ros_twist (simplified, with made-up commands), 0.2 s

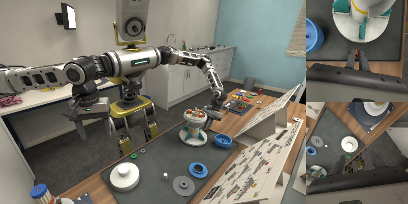R 310 -342 275, 0 0 -100, -54 -84 0, 70. L 370 270 28, -7 -41 -91, -98 19 -1, 12. Base. Camera 728 -448 578, -69 58 -44, 66 75 -3

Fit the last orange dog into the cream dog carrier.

right_twist: {linear: {x: 0.000, y: 0.000, z: 0.000}, angular: {x: 0.00, y: 0.00, z: 0.00}}
right_gripper: {position: 0.070}
left_twist: {linear: {x: 0.000, y: 0.000, z: 0.055}, angular: {x: 0.00, y: 0.00, z: 0.00}}
left_gripper: {position: 0.000}
cmd_vel: {linear: {x: 0.000, y: 0.000}, angular: {z: 0.00}}
